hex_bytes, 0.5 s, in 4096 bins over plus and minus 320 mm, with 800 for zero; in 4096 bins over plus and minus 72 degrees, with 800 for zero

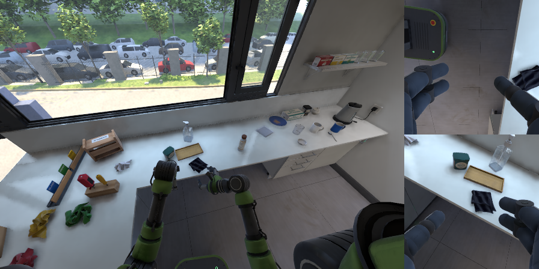R 16 693 393, -42 54 73, 71 -30 64, 67, tips 0 -43 146, 12 41 146, -12 41 147. L -153 698 363, 1 100 1, -14 -1 99, 56, tips 0 37 145, 12 -36 146, -12 -35 147. Base. Head -6 43. Camera 1838, 0 69 73, 100 0 0

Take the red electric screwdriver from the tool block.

8027FE8018008008007798008008008008008008008008008038008008008008008E08008008008008008008008008009F68AD84D800800
